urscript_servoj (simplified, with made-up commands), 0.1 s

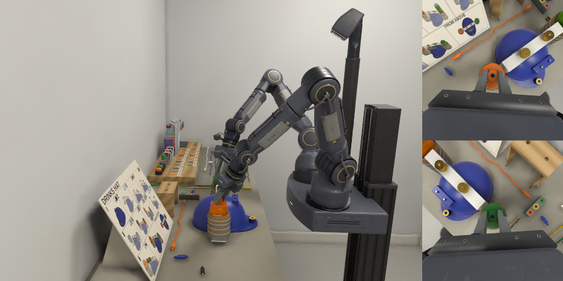R joints 11 32 27 114 -42 26 -7, 471 -83 161, 28 33 -90, 77 -64 0, 22. L joints 22 21 14 119 -4 19 -50, 465 214 161, 38 -31 -87, -64 -77 0, 23. Torso joints 529. Base. Camera 443 1437 648, 4 -98 -22, -100 -5 2
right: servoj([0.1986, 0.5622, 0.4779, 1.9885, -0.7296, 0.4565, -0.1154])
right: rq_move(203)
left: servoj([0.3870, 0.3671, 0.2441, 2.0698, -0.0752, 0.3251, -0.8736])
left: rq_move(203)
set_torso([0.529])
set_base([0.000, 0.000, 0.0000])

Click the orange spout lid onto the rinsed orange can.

right: servoj([0.1973, 0.5646, 0.4757, 1.9879, -0.7310, 0.4557, -0.1145])
right: rq_move(173)
left: servoj([0.3865, 0.3702, 0.2428, 2.0694, -0.0760, 0.3237, -0.8734])
left: rq_move(172)
set_base([0.000, 0.000, 0.0001])
